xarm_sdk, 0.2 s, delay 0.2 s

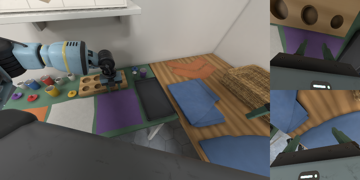R 403 -448 164, 1 1 -100, -1 -100 -1, 110. L 496 213 54, -1 0 -100, 43 -90 0, 50. Base. Head 12 52. Camera 182 16 496, 60 13 -79, 21 -98 0
right.set_servo_cartesian([403.5, -447.6, 164.0, -179.3, -0.5, -0.7])
right.set_gripper_position(850)
left.set_servo_cartesian([495.6, 213.2, 53.9, 180.0, 0.4, 25.3])
left.set_gripper_position(386)
base.move(0.0, 0.0, 0.0)
head.move(12.0, 52.1)

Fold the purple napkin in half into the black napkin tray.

right.set_servo_cartesian([397.8, -451.5, 157.1, -176.0, -1.7, -4.0])
left.set_servo_cartesian([495.5, 213.3, 54.1, 180.0, 0.4, 25.3])
base.move(-0.1, 0.1, 0.0)
head.move(11.9, 52.1)
